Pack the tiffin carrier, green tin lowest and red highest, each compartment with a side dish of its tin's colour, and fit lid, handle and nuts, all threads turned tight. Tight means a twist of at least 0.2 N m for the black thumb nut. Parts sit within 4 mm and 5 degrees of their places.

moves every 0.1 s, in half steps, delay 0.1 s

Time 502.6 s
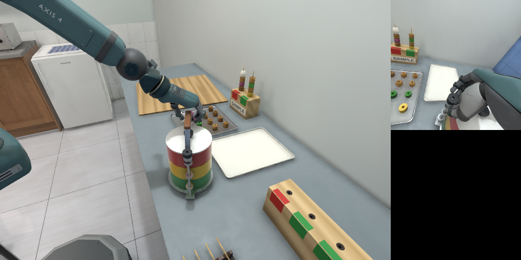C535 R492584389506594533598500480030t513525623i525569625m507570625e392482358

hold
R498484499
R496462500t501494500i500505500m500505500
R486432497496496500500
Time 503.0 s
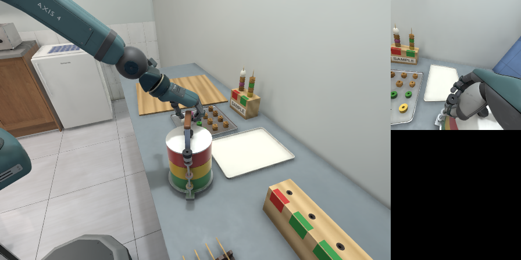C535 R492582389506594533598500481029t515525624i524569625m506569625e391482358

R474416495492490499500
R453424489485484499500
R431448485480476501500
R419476482476472502500
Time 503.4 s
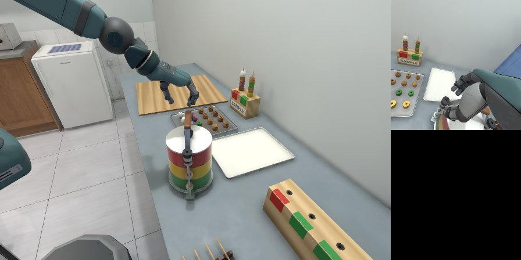C535 R485567387505596526599498489040t515519624i524574625m506574625e380476356

R417492482477470500500
R422500481477470500500
R425500483478472500500
R437500485482476502500
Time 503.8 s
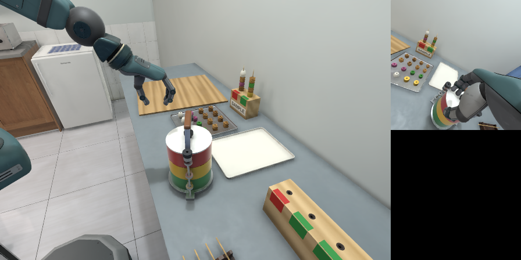C535 R468565382501600510599498511040t515519624i524574625m506574625e365473352

R451500488487482501500
R469500492490488503500
R480500497493492502500
hold
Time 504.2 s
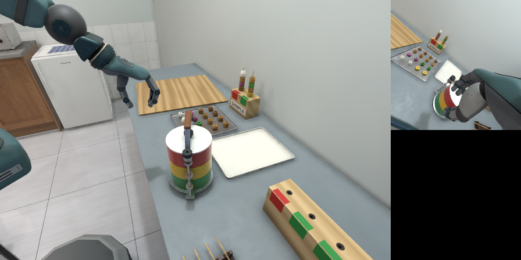C535 R459565379500600501597500523040t515519624i524574625m506574625e356472350

hold
R500500500500500500500
hold
hold
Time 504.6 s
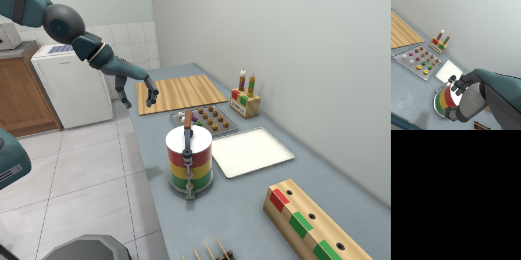C535 R458565379500600500597500524040t515519624i524574625m506574625e355472350

hold
hold
hold
hold
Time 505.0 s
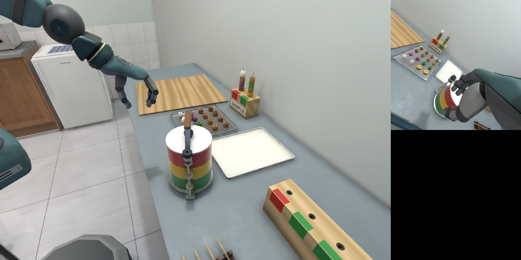C535 R458565379500600500597500524040t515519624i524574625m506574625e355472350

done
